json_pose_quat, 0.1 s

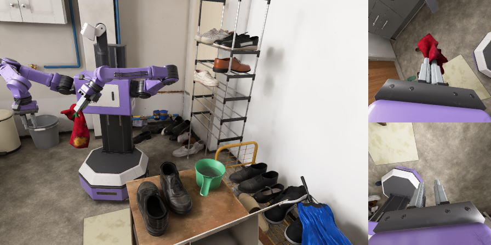R 442 -267 733, -1 1 -100, 41 -91 -2, 25. L 448 -16 838, 30 -56 -77, -78 32 -54, 6. Base. Camera 1454 452 1277, -90 4 -43, 2 100 6
{"right": {"position": [0.442, -0.267, 0.733], "rotation": [0.007, -0.978, -0.210, 0.003], "gripper": 0.025}, "left": {"position": [0.448, -0.016, 0.838], "rotation": [0.014, 0.477, -0.811, 0.339], "gripper": 0.006}, "base": [0.000, 0.000, 0.000]}

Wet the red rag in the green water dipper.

{"right": {"position": [0.442, -0.266, 0.734], "rotation": [0.006, -0.978, -0.210, 0.002]}, "left": {"position": [0.448, -0.014, 0.838], "rotation": [0.013, 0.475, -0.812, 0.339], "gripper": 0.004}, "base": [0.005, 0.000, -0.013]}
